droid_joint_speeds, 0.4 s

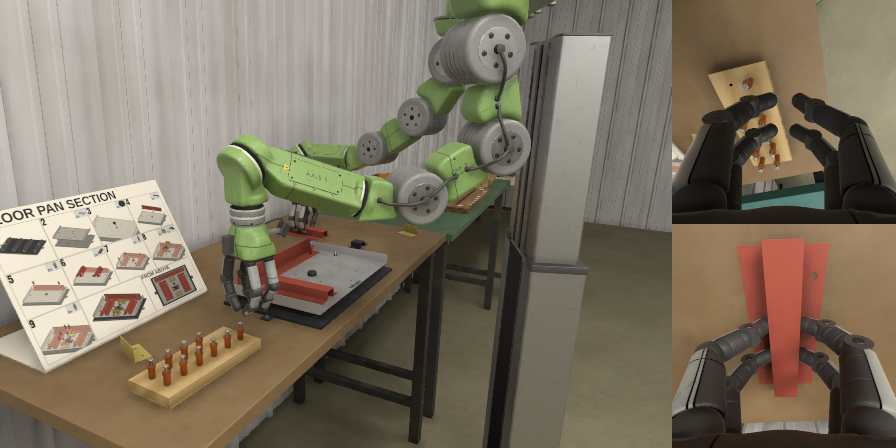R joints 34 34 10 44 147 105 45, 529 -501 871, 0 0 -100, 37 93 0, 23, tips 19 -19 146, 18 20 146, -18 20 146, -18 -19 146. L joints 21 -14 61 61 54 -139 -4, 464 341 971, 0 0 -100, -80 61 0, 14, tips 19 15 146, 18 -15 147, -18 -14 146, -18 14 146. Torso joints 825. Base. Camera 212 1151 1352, 12 -96 -27, -99 -13 2

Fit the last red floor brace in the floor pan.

[-0.01, -0.03, 0.02, 0.03, -0.01, 0.03, -0.01, 0.93, 0.000, 0.000, 0.000, 0.000, 0.002, 0.002, 0.000, 0.002, 0.002, 0.000, 0.000, 0.000, 0.00, 0.00, 0.00, 0.00, 0.00, 0.00, 0.00, 0.89, 0.000, 0.000, 0.000, 0.000, 0.000, 0.000, 0.000, 0.000, 0.000, 0.000, 0.000, 0.000, 0.000, 0.000, 0.000, 0.000]
